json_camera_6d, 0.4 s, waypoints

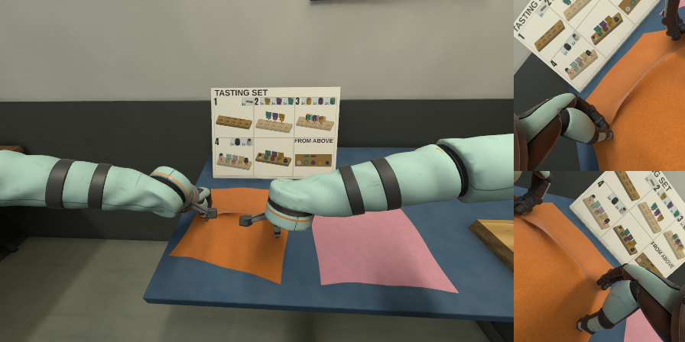R 52 131 479, 2 79 61, 7 -61 79, 61, tips 13 3 105, 17 76 105, 3 76 105. L -138 119 508, 2 79 61, -8 61 -79, 0, tips 14 -29 106, 17 -40 102, 4 -40 101. Base. Camera 412, -2 -80 -60
{"right": {"position": [0.052, 0.131, 0.479], "rotation": [-0.997, -0.032, 0.067, 0.072, -0.609, 0.790], "gripper": 0.061, "thumb": [0.013, 0.003, 0.105], "index": [0.017, 0.076, 0.105], "middle": [0.003, 0.076, 0.105]}, "left": {"position": [-0.138, 0.119, 0.508], "rotation": [0.997, 0.031, -0.070, -0.075, 0.607, -0.791], "gripper": 0.000, "thumb": [0.014, -0.029, 0.106], "index": [0.017, -0.040, 0.102], "middle": [0.004, -0.040, 0.101]}, "base": [0.000, 0.000, 0.000]}

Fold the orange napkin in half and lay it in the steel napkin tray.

{"right": {"position": [0.053, 0.137, 0.485], "rotation": [-0.997, -0.032, 0.066, 0.072, -0.609, 0.790], "gripper": 0.061, "thumb": [0.013, 0.002, 0.105], "index": [0.017, 0.077, 0.105], "middle": [0.003, 0.077, 0.105]}, "left": {"position": [-0.139, 0.116, 0.508], "rotation": [0.997, 0.032, -0.068, -0.073, 0.612, -0.788], "gripper": 0.000, "thumb": [0.016, -0.037, 0.104], "index": [0.017, -0.039, 0.102], "middle": [0.004, -0.041, 0.101]}, "base": [0.000, 0.000, 0.000]}
